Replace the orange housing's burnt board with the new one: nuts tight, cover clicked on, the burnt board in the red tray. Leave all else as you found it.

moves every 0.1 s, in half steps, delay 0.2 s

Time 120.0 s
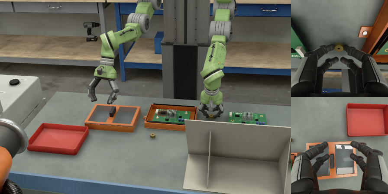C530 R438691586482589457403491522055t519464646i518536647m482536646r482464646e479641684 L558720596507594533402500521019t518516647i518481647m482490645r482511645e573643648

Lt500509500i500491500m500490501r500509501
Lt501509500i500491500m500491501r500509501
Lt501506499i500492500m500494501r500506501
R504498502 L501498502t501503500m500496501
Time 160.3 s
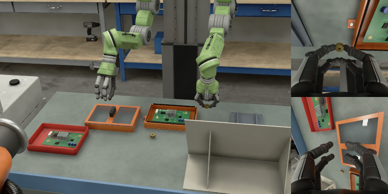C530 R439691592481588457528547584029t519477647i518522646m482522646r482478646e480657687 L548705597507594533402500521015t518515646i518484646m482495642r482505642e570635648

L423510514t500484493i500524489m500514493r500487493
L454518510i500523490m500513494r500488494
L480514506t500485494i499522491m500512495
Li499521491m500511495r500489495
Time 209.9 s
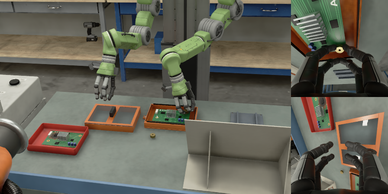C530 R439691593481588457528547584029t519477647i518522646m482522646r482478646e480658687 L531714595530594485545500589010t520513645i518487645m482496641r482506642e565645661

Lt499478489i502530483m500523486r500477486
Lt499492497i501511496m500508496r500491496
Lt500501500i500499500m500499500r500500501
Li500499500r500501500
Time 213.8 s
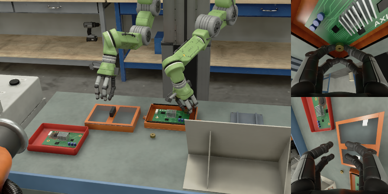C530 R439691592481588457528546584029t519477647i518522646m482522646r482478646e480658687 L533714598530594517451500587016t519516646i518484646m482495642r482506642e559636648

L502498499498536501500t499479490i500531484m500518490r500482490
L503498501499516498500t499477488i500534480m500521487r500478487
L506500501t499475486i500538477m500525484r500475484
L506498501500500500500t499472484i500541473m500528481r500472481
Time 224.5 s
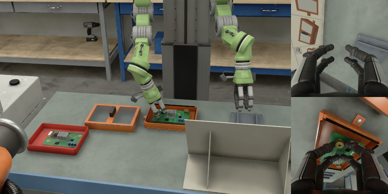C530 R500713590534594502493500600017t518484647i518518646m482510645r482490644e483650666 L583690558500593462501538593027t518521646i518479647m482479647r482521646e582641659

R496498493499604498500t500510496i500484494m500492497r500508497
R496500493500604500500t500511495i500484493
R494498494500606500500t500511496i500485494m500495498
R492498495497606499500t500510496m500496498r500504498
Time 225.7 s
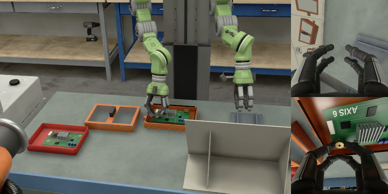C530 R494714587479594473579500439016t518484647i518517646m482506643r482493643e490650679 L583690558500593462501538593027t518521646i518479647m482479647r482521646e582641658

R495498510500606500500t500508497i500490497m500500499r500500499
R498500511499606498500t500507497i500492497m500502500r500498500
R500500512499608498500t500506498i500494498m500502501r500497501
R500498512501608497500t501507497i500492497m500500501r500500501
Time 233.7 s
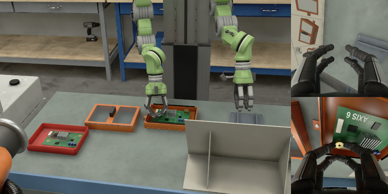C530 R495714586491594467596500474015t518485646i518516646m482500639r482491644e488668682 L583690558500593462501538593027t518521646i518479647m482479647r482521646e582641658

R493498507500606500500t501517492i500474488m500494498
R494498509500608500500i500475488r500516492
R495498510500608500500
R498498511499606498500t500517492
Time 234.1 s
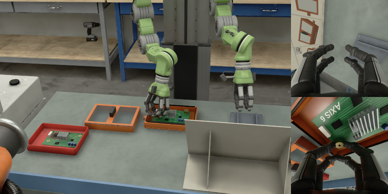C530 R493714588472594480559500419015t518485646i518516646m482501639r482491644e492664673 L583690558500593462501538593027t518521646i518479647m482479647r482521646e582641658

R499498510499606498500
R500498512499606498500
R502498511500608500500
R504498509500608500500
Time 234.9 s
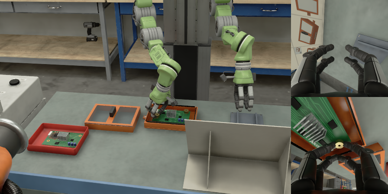C530 R494714593479594527420499440015t518485646i518516646m482501639r482491644e493645651 L583690558500593462501538593027t518521646i518479647m482479647r482521646e582641659

R509498503499596498500
R507498503499584498500
R506498501499564498500
R503498501499544498500t500516493i500478490m500496499r500513493
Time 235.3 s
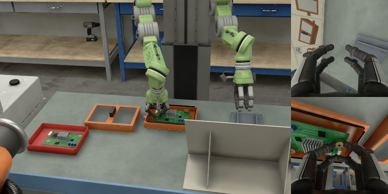C530 R497714594502594534400499508015t518485646i518516646m482501639r482491644e489639648 L583690558500593462501538593027t518521646i518479647m482479647r482521646e582641659

R501498502500524500500t500514494i500480492m500498500r500511494
Rt500508497i501489496m500506503r500503498
hold
Rr500502499
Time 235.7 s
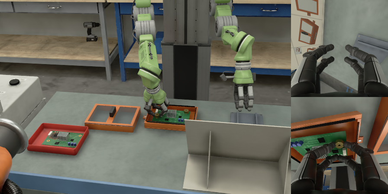C530 R498714593512594532407500536016t518485646i518516646m482503641r482491643e487638649 L583690558500593462501538593027t518521646i518479647m482479647r482521646e582641659

R499498503t500506498i500491497
Rt500502499i500497499m500499499r500500501
R499496503t500499500i500501500r500499500
R499494503t500499500i500501500m500500499r500498500
R499492503t500498500i500502500m500501500r500497500
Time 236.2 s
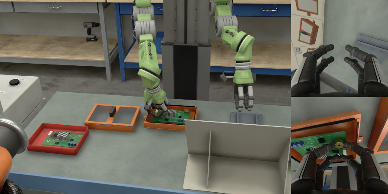C530 R498713593512594532407500536019t518483646i518518647m482506642r482492643e487638649 L583690558500593462501538593027t518521646i518479647m482479647r482521646e582641659

R499488503t500498500i500502500m500502501r500497501
R499484503499498498500t500496500i500504500m500504501r500495501
R499480503498492497500t500497500m500509502r500493501
R499478503497482492500m500511503r500492502
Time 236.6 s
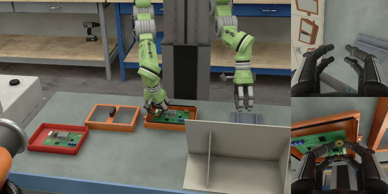C530 R498711593512594532406500535024t518480646i518520647m482508642r482489644e487637650 L583690558500593462501538593027t518521646i518479647m482479647r482521646e582641659

R501480502493462485500t500499500m500510503r500492502
R500484500490442480500m500507503
R501490502487422473500m500505502r500496501
R501496502484406468500
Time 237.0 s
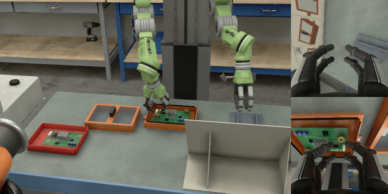C530 R498707593513594530401510509028t518478646i518522647m482519645r482480646e487637651 L583690558500593462501538593027t518521646i518479647m482479647r482521646e582641659

R501498502482400464500
R499498503480398465500
R501498502480398465500
R501500502478398466500
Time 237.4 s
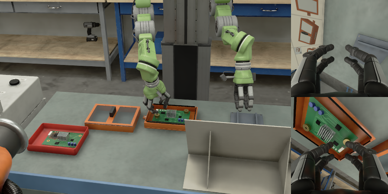C530 R498707593515595528425530441028t518478646i518522647m482522647r482478646e486641653 L583690558500593462501538593027t518521646i518479647m482479647r482521646e582641659

R500498500477398467500
R498500501477398467500
R500498500478398469500
R501498502476398470500
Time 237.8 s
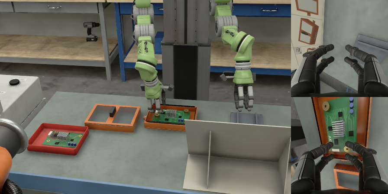C530 R499707593519595525494526404028t518478646i518522647m482522647r482478646e486646654 L583690558500593462501538593027t518521646i518479647m482479647r482521646e582641659

R501498502473398470500
R501500502474398471500
R501500502473398472500
R500498500471398473500
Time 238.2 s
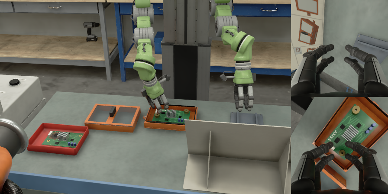C530 R499707592521595522565503424028t518478646i518522647m482522647r482478646e485650656 L583690558500593462501538593027t518521646i518479647m482479647r482521646e582641659

R500498500471398473500
R503498501471398473500
R501500502470398476500
R500500500469398477500
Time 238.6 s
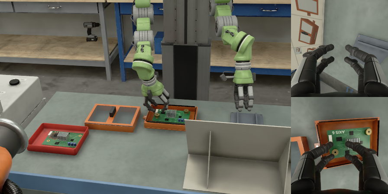C530 R500707592525595519597475500028t518478646i518522647m482522647r482478646e485654657 L583690558500593462501538593027t518521646i518479647m482479647r482521646e582641659

R500498500468398476500
R499498503467398478500
R501498502465398479500
R503498501465400479500
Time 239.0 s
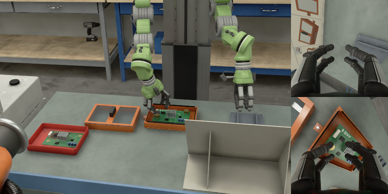C530 R500707592527595516564470571028t518478646i518522647m482522647r482478646e484658658 L583690558500593462501538593027t518521646i518479647m482479647r482521646e582641659

R501500502465398479500
R501502502466400481500
R501506502469412484500
R499510503472430487500
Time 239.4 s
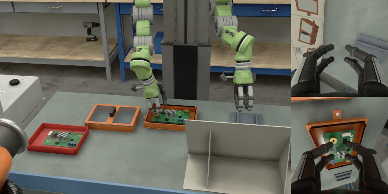C530 R500707591530594514504484599028t518478646i518522647m482522647r482478646e484661659 L583690558500593462501538593027t518521646i518479647m482479647r482521646e582641659

R498516501482452490500
R498518501490472495500
R501518502494488499500
R499516503497496499500t500502500i500497500m500497500r500502500
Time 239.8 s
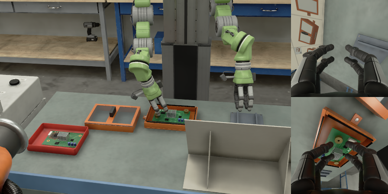C530 R500710591532594513465499594028t518478646i518522647m482522647r482478646e483664659 L583690558500593462501538593027t518521646i518479647m482479647r482521646e582641659

R499512503t500505500i500495500m500495500r500504500
R499508503i500495500
R499504503t500505500i500495500m500495500r500499500
R499504503500502500500t500502499i500495498m500496498r500503499
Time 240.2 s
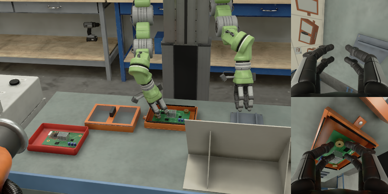C530 R500713591532594512464500593021t518482646i518519647m482518647r482479646e483665660 L583690558500593462501538593027t518521646i518479647m482479647r482521646e582641659

R499502503500512500500t500504498i500491497m500492497r500508498
R501500502500524500500t500506498i500488496m500491497r500512497
R502500499500542500500t500507498i500488496m500492498r500512497
R501500497500560500500t500508498i500487496m500494498
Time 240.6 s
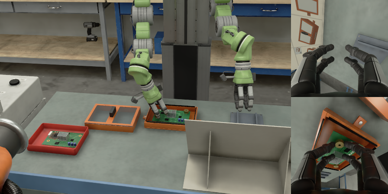C530 R500713591533594509472500596018t518483646i518517646m482511644r482483645e483665661 L583690558500593462501538593027t518521646i518479647m482479647r482521646e582641659

R500500496500582500500t500509497i500485495m500494498r500508498
R500500493500598500500t500511496i500484495m500494498r500506498
R497500492500606500500t501512496i500483494m500494498r500507498
R496498493498606501500t501514495i500482493m500493497r500507497
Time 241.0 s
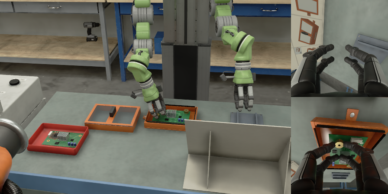C530 R500713589533594491528500596016t518484646i518516646m482505643r482492643e484669670 L583690558500593462501538593027t518521646i518479647m482479647r482521646e582641659

R494500494497606499500t501514494i500481492m500492496r500508496
R492500495497606499500t500515494i500479492m500491496r500509496
R491500497500606500500t500516493i500478491m500490495r500510495
R490500499500606500500t500515494i500479491r500509496
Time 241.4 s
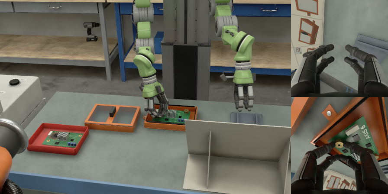C530 R498713586513594469592500540016t518484646i518516647m482505643r482493643e486671680 L583690558500593462501538593027t518521646i518479647m482479647r482521646e582641659

R491500501499606498500t500513495i500481492m500493497r500507497
R491500504497606499500t500512495i500483493m500495497r500505497
R492500505500606500500t500511496i500484494m500496498r500504498
R492498505500606500500i500485495m500497499r500503499
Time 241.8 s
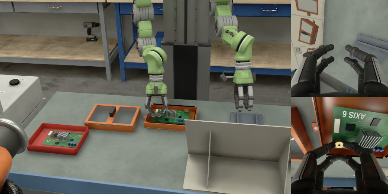C530 R495713586491594467597500474016t518484646i518516647m482505643r482493643e488671681 L583690558500593462501538593027t518521646i518479647m482479647r482521646e582641658

R493500507500606500500
R494500509500606500500
R495500510499606498500t500511496i500486495
R496500512499608498500t500510496i500487495m500498499r500502499
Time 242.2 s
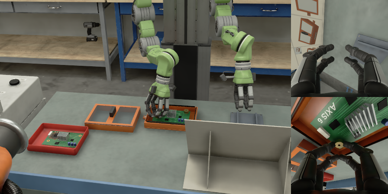C530 R493713588470594483551500414016t518484647i518516647m482505643r482492643e492667672 L583690558500593462501538593027t518521646i518479647m482479647r482521646e582641658

R499500513500608500500t500509496i500488495m500499499
R500500512500608500500t501509497i500489496r500501500
R502498511499606498500
R505498511499606498500t501512495i500486495m500496498r500504498
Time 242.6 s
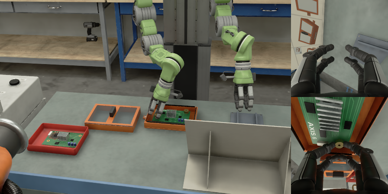C530 R493714591466594508475500403016t518484647i518516646m482506643r482492643e495659660 L583690558500593462501538593027t518521646i518479647m482479647r482521646e582641659

R506500510499606498500i500485494m500495498r500506497
R507500507500608500500m500496498r500505497
R509498506500608500500r500504498
R509498506499606498500i500483494m500495498r500505498
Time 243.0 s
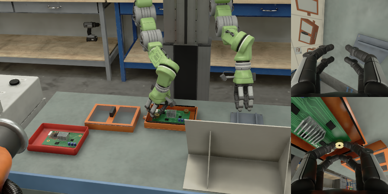C530 R495714593482594529415500448016t518484646i518516647m482505643r482493643e493649651 L583690558500593462501538593027t518521646i518479647m482479647r482521646e582641659

R508498505499596498500t500513495i500482493m500493497r500507497
R507498503500584500500i500481493m500492497r500508497e479470497
R506498501500564500500 Le501500497
R504500502500544500500m500493497r500507497
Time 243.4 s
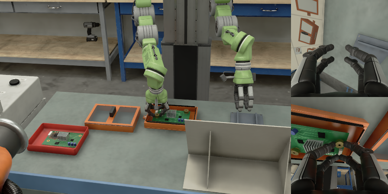C530 R497713594507594534402500521016t519484646i518516647m482505643r482493643e489642649 L583690558500593463501537593027t518521646i518479647m482479647r482521646e582640659

R501500502499522498500t500510496i500486495m500497499r500503499
Rm500498499
Rt500506498i500492497m500503501r500498501
R501498502500500500500t500504499i500495499m500505502r500495502
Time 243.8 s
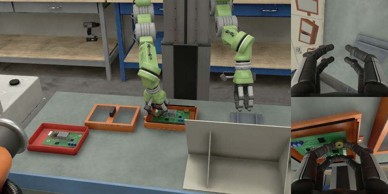C530 R498713593512594532406500535016t518484646i518516647m482505643r482492643e487642650 L583690558500593462501538593027t518521646i518479647m482479647r482521646e582641659

Rm500505502
hold
Rt500503498i500495498m500501500r500499500
R499498503t500501499i500498499m500499499r500501499
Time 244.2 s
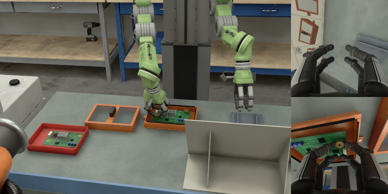C530 R498713593512594532406500535018t518484647i518518647m482510645r482488645e487641649 L583690558500593462501538593027t518521646i518479647m482479647r482521646e582641659

Rt500499500i500501500e502486499
R499496503t500499500m500500499r500500499
R499492503t500498500i500502500m500502500r500498500
R499488503t500497500i500502500m500503501r500497501
R499482503t500495500i500505500m500508501r500493501
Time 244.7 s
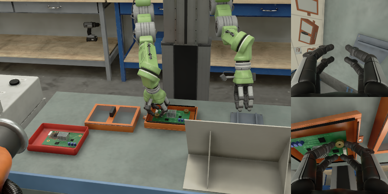C530 R498713593512594532406500535021t518482647i518519647m482509644r482488644e487640650 L583690558500593462501538593027t518521646i518479647m482479647r482521646e582641659

R499478503499492498500i500504500m500510502r500492502
R499478503496480493500m500509502r500493502
R501482502493462485500i500500499m500507501r500495501
R501486502490442478500m500504501
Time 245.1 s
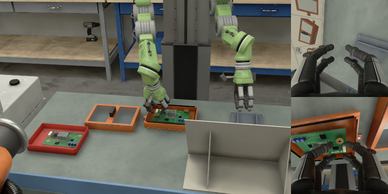C530 R498709593512594531404503529030t518477647i518523647m482518646r482481646e487639650 L583690558500593462501538593027t518521646i518479647m482479647r482521646e582641659

R501490502486422471500r500498500
R498494501483406466500
R498496501480400465500
R501498502480398465500e497528507 Le501498497
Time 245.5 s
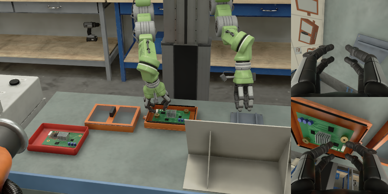C530 R498707593515594529406522475029t518477647i518522646m482522647r482478646e487641652 L583690558500593462501538593027t518521646i518479647m482479647r482521646e582641659

R501498502478398466500
R501500502478398466500
R500498500478400469500
R500500500478398469500
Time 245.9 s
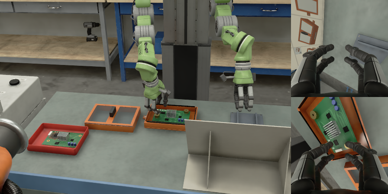C530 R499707593517595526456531416029t518477647i518522646m482522647r482478646e486647654 L583690558500593462501538593027t518521646i518479647m482479647r482521646e582641659

R501498502476398470500
R501498502475398468500
R501498502476398470500
R500498500474398471500
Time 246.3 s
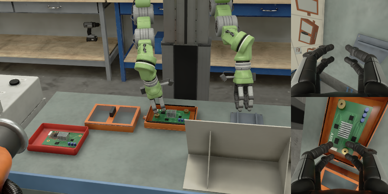C530 R499707593521595523541513410029t518477647i518522646m482522647r482478646e486651655 L583690558500593462501538593027t518521646i518479647m482479647r482521646e582641659

R500500500473398472500
R501500502471398473500
R501498502471398473500
R501498502471398473500
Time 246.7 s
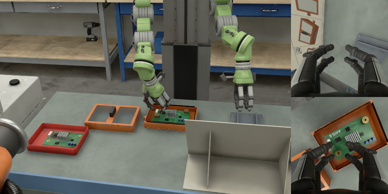C530 R499707592523595521588489453029t518477647i518522646m482522647r482478646e485655656 L583690558500593462501538593027t518521646i518479647m482479647r482521646e582641659

R501498502469398475500
R501500502469398477500
R500500500467398478500
R500498500467398478500
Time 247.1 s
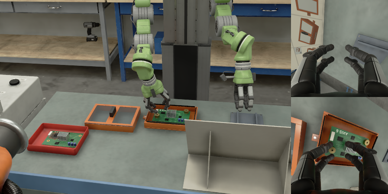C530 R500707592526595518591470529029t518477647i518522646m482522647r482478646e484658657 L583690558500593462501538593027t518521646i518479647m482479647r482521646e582641659

R501498502467398478500
R501498502465398479500
R501500502465398479500
R501502502465400479500
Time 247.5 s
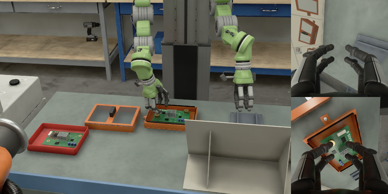C530 R500707591529595515540474588029t518477647i518522646m482522647r482478646e484662658 L583690558500593462501538593027t518521646i518479647m482479647r482521646e582641659

R501506502468414483500
R499510503474430488500
R498514501481452493500
R500518500490470495500
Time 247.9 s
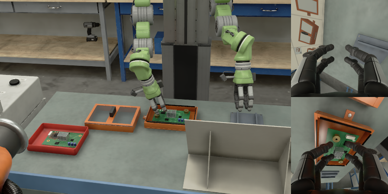C530 R500708591531594513477494597029t518477647i518522646m482522647r482478646e484664659 L583690558500593462501538593027t518521646i518479647m482479647r482521646e582641659

R501520502493486497500
R499516503t500503500i500498500m500497500r500502500
R498512504t500505500i500495500m500495500r500504500
R499506503t500505500m500495500
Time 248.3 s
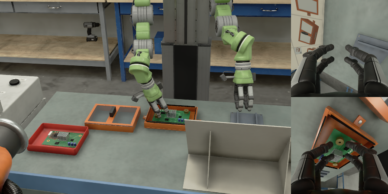C530 R500712591532594512463500593029t518478647i518522646m482522647r482478646e483665660 L583690558500593462501538593027t518521646i518479647m482479647r482521646e582641659

R499504503t500505500i500495500m500495500r500499500
R500502504500502500500t500501500i500499500m500499500r500501500
R499502503500510500500t500505498i500491497m500492497r500509497
R501502502500524500500t500506497i500491496m500491496r500512496
